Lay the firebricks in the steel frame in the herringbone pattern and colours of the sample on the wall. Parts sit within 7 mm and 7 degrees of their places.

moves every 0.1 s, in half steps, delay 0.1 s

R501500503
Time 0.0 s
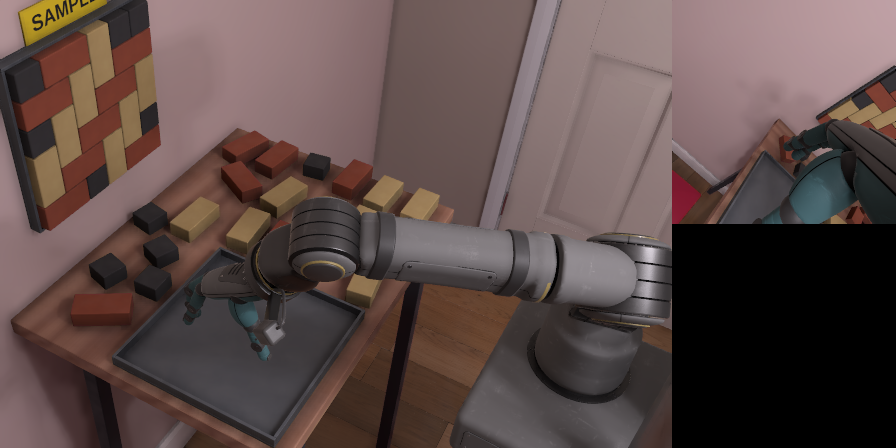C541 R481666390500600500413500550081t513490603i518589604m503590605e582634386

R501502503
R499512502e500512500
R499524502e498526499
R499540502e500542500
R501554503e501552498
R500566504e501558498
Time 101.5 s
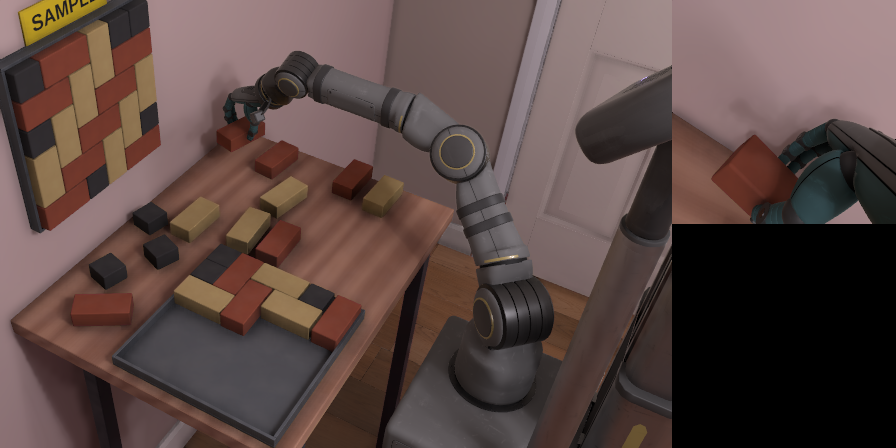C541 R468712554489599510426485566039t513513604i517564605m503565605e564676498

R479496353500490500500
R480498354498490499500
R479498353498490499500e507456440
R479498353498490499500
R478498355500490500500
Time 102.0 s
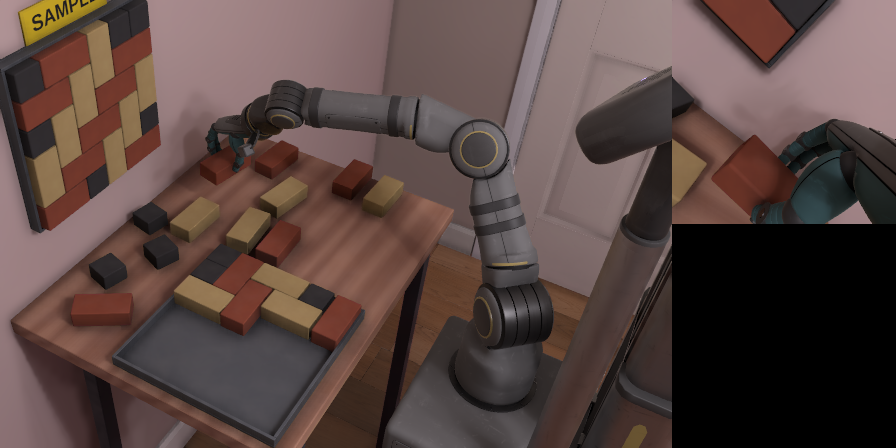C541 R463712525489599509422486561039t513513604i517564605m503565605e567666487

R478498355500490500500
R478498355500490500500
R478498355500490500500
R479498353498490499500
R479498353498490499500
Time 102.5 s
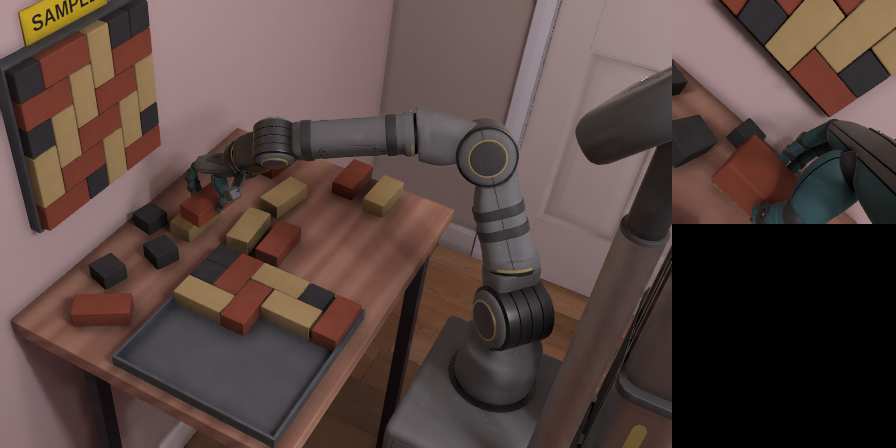C541 R459712497488599509418485556039t513513604i517564605m503565605e565662477

R478498355498490499500
R478498355500490500500e469506482
R478498355500490500500e460514491
R478502355499490502500e451520492
R478510360499490502500e442530499
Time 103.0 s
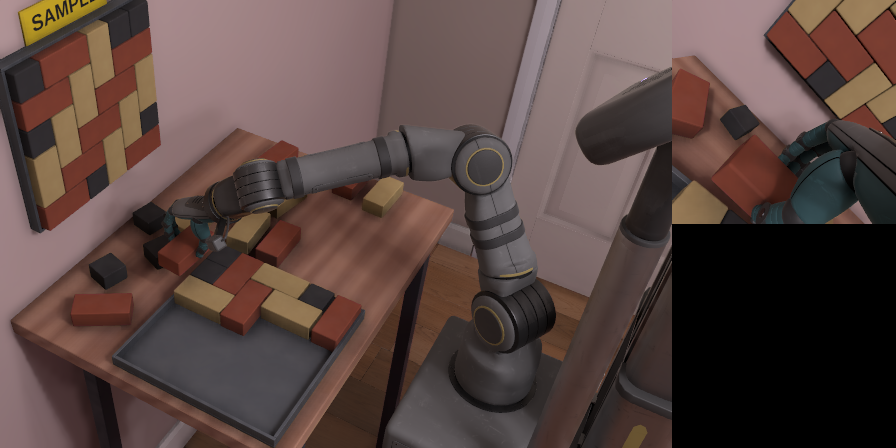C541 R454712468488599508415486550039t513513604i517564605m503565605e559663474

R481524383500490500500e435542513
R486534411e433556534
R492528448e448548534
R496516474497498501500e470532524
R500504491e489514510
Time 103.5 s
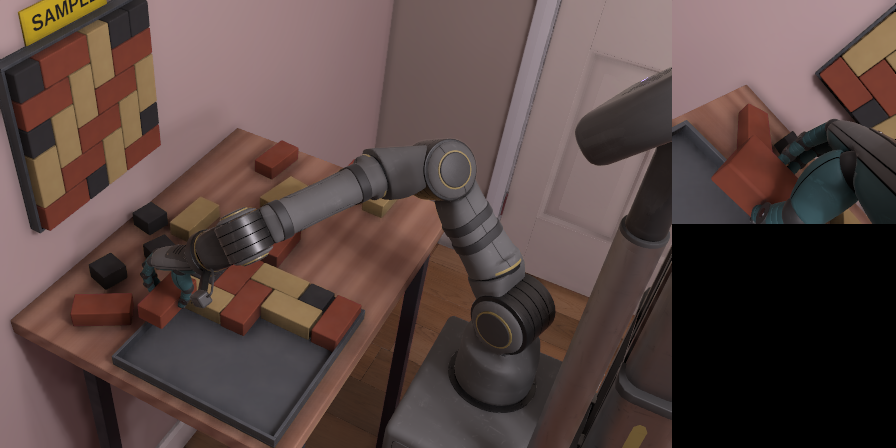C541 R451717449488599507412486546039t513513604i517564605m503565605e548672478

Re498506506
hold
R501498503500500500500
hold
hold
R502506501
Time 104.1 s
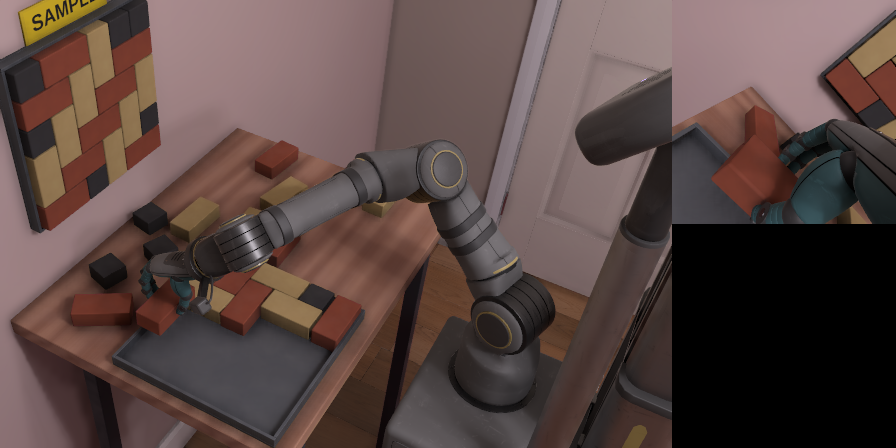C541 R451717448487599506412486546039t513513604i517564605m503565605e547672478

R501518503
R501530503
R501538503
R501540503
R500538504
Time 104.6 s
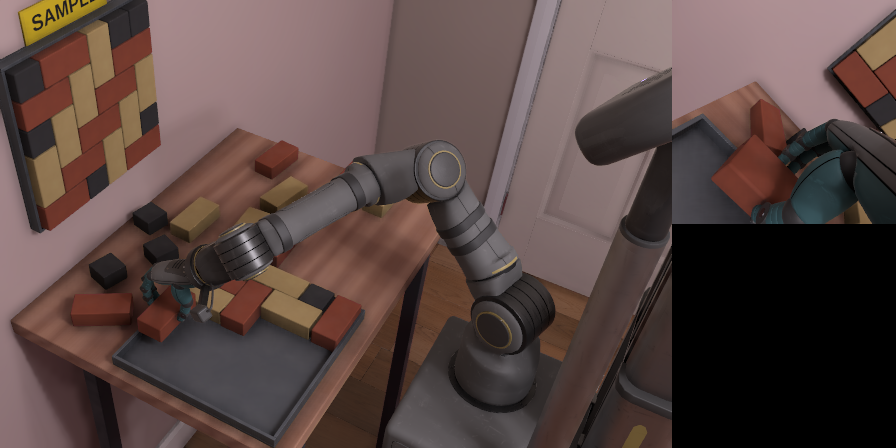C541 R451723448487599506412486546039t513513604i517564605m503565605e547673479

R499528508
R498520510
hold
hold
hold
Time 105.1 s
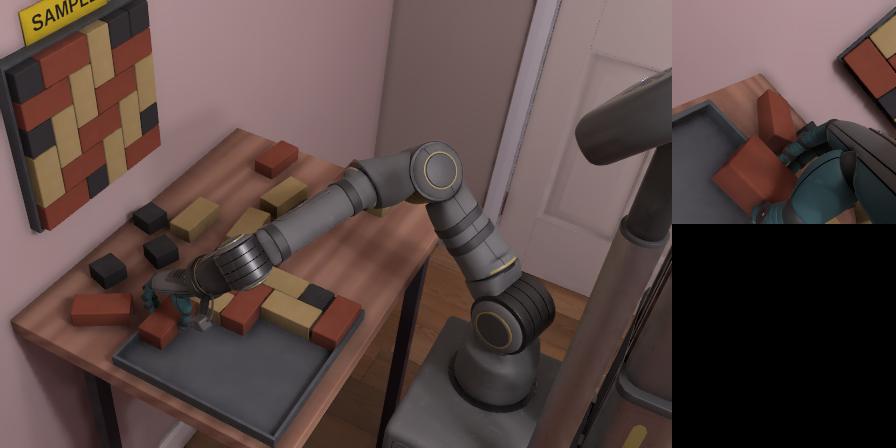C541 R451727449487599506412486546039t513513604i517564605m503565605e546674480

Rt500519496i500488498m500493499
Rt500507499i500496499m500498499
Rt500499500i500501500m500501500
Rt500499500i500501500m500501500
Rt500498500i500502500m500502500
Rt500498500i500502500m500502500
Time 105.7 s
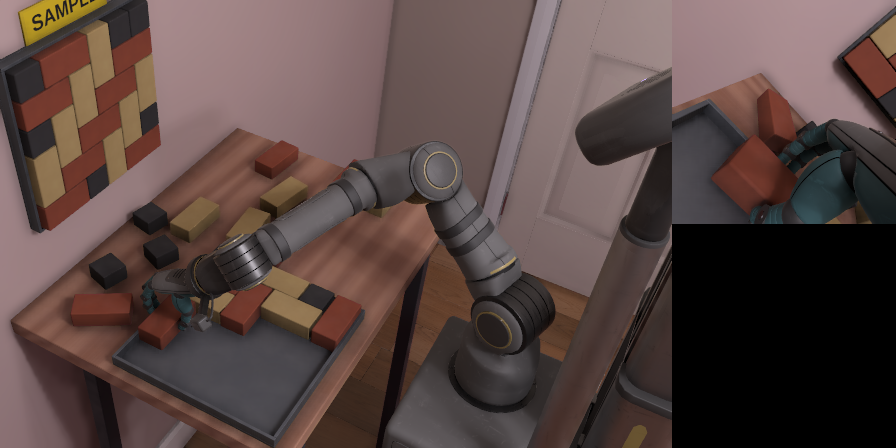C541 R451727449487599506412486546044t513511604i517567605m503567605e546674480

Rt500495500i500504500m500505500
R499494502t500496500i500504500m500503500
R499472502t500498500i500502500
R501444503
R502424501t500501500
R502418501i501500500
